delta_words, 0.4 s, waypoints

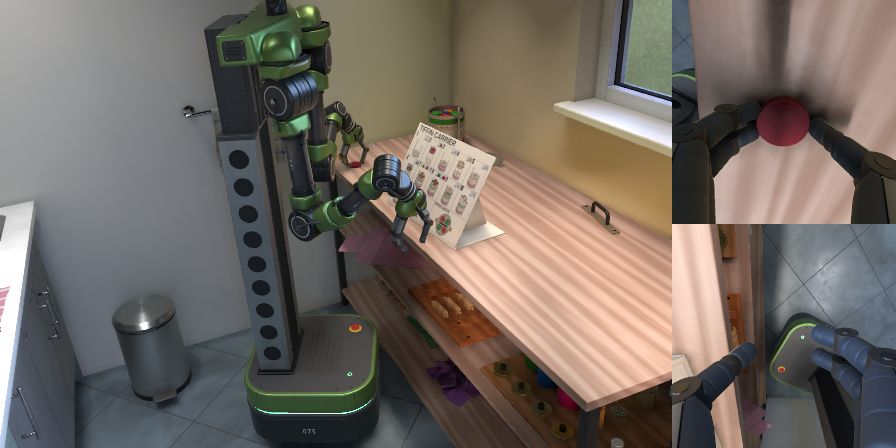R 132 861 1542, -1 100 0, -88 -1 -47, 48, tips 0 -33 146, 12 32 146, -12 32 147. L -10 965 2429, 1 100 0, 90 -1 43, 42, tips 0 30 145, 12 -29 147, -12 -29 147. Base. Camera 1762, -4 45 89, 100 9 0

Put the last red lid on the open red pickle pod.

R right 0 tipaway 0 open 1t500500500i500500500m500500500 L right 12 up 35 away 5 cw 1 close 17t500488497i500509498m500509498 B500500500
